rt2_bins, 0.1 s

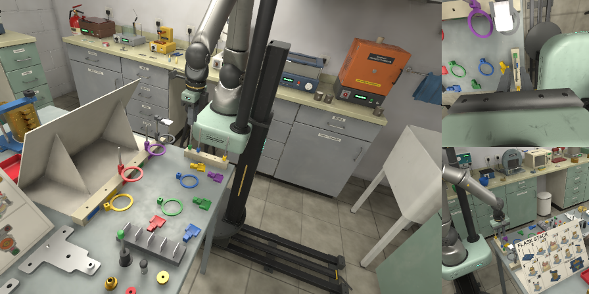R 87 305 169, 0 0 -100, 0 -100 0, 18. Base. Camera -189 986 591, 18 -79 -58, -94 -32 14

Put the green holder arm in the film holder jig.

0 128 128 124 128 128 128 213 128 128 128
